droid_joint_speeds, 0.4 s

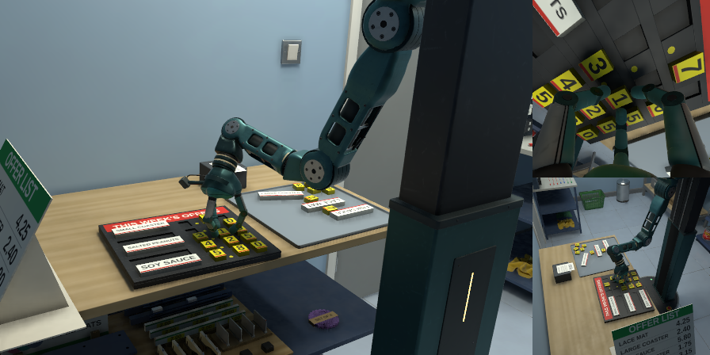R joints -19 16 87 41 -107 92, 414 186 819, -2 -1 -100, 47 -88 0, 37, tips 0 -27 152, 22 13 151, -23 14 151. Torso joints 707. Base. Camera -674 781 1377, 79 -52 -32, -54 -84 5

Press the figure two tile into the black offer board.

[0.00, 0.01, 0.09, 0.02, -0.07, 0.06, 0.73, 0.000, -0.002, 0.003, 0.003, 0.003, 0.003, -0.002, 0.003, 0.002, 0.000, 0.000, 0.000, 0.000]
